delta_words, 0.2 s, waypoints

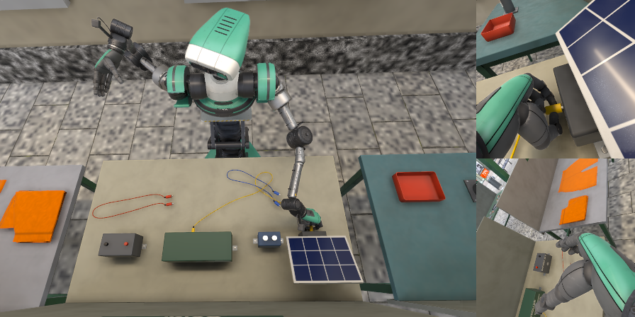R -508 675 642, 25 35 -90, -92 36 -12, 96, tips 15 -12 123, 21 106 124, 4 106 125, -13 107 122, -28 104 102. L 307 1184 202, 5 92 -38, -99 1 -11, 1, tips 14 -36 105, 18 -58 108, 6 -45 63, -10 -43 56, -22 -42 51. Base. Camera 1211, -3 90 44, 100 3 0

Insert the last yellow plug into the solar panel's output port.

R left 1 down 1 near 3 tipaway 0 L left 6 near 7 tipaway 0 close 1t506483491i504518489m500500500r500500500l500500500 B500500500
